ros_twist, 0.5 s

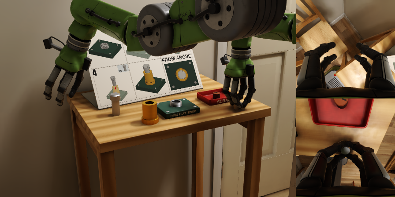R 445 -184 23, 0 0 -100, 4 -100 0, 0, tips 19 -7 147, 18 7 147, -18 7 147, -18 -7 147. L 553 358 117, 28 32 -91, 75 -66 0, 50, tips 18 33 147, 18 -33 147, -18 -33 147, -18 33 147. Base. Camera -423 559 448, 85 -41 -34, -44 -90 -3

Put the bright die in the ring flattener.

right_twist: {linear: {x: 0.007, y: 0.017, z: 0.035}, angular: {x: 0.00, y: 0.00, z: 0.03}}
right_gripper: {position: 0.000}
right_thumb: {thumb_x: -0.002, thumb_y: 0.022, thumb_z: -0.012}
right_index: {index_x: 0.000, index_y: -0.036, index_z: -0.021}
right_middle: {middle_x: 0.000, middle_y: -0.036, middle_z: -0.020}
right_ring: {ring_x: 0.000, ring_y: 0.036, ring_z: -0.022}
left_twist: {linear: {x: 0.000, y: 0.000, z: 0.000}, angular: {x: 0.00, y: 0.00, z: 0.00}}
left_gripper: {position: 0.050}
left_thumb: {thumb_x: 0.000, thumb_y: 0.000, thumb_z: 0.000}
left_index: {index_x: 0.000, index_y: 0.000, index_z: 0.000}
left_middle: {middle_x: 0.000, middle_y: 0.000, middle_z: 0.000}
left_ring: {ring_x: 0.000, ring_y: 0.000, ring_z: 0.000}
cmd_vel: {linear: {x: 0.000, y: 0.000}, angular: {z: 0.000}}
